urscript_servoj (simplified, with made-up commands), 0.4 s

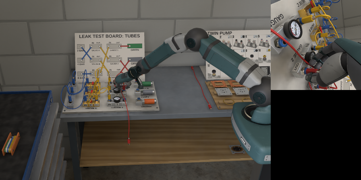R joints 44 61 72 -2 -45, 584 -532 870, -8 -52 -85, 99 -17 1, 19, tips 15 30 125, 24 63 126, 6 63 125. Torso joints 661. Base. Camera 627 1034 1797, -6 -85 -52, -100 7 0
servoj([0.7746, 1.0730, 1.2648, -0.0271, -0.7922])
rq_move(206)
set_thumb([0.015, 0.030, 0.125])
set_index([0.024, 0.063, 0.126])
set_middle([0.006, 0.063, 0.125])
set_torso([0.661])
set_base([0.000, 0.000, 0.0000])

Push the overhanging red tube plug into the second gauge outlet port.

servoj([0.7613, 1.0003, 1.3263, -0.0120, -0.7877])
rq_move(181)
set_thumb([0.015, 0.026, 0.124])
set_index([0.024, 0.070, 0.125])
set_middle([0.006, 0.067, 0.125])
set_base([0.000, 0.000, -0.0001])
